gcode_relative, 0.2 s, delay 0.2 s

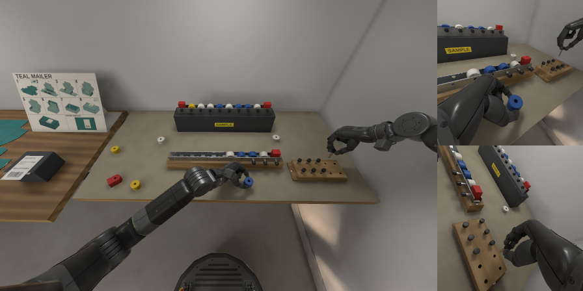R 491 -459 125, 4 -2 -100, 84 54 2, 6, tips 16 37 124, 24 58 125, 6 58 125, -10 40 59, -21 40 54. L 404 -111 47, -13 -69 -71, -97 24 -6, 17, tips 15 -23 124, 15 -66 125, 7 -44 65, -9 -40 58, -21 -40 53. Base. Head 0 45. Camera 92 -3 586, 68 0 -73, 0 -100 0

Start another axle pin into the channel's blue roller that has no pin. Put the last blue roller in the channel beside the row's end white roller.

T1 G91 G1 X-13.6 Y43.9 Z3.8 A-7.5 B-7.5 C7.8 S0.0
T1 M100 (ring) -0.9 0.7 -1.7
T1 M100 (little) -0.3 0.8 -1.7
T2 G91 G1 X12.5 Y11.9 Z16.5 A6.8 B-7.3 C-8.3 S2.2
T2 M100 (middle) 0.0 -1.0 -1.5
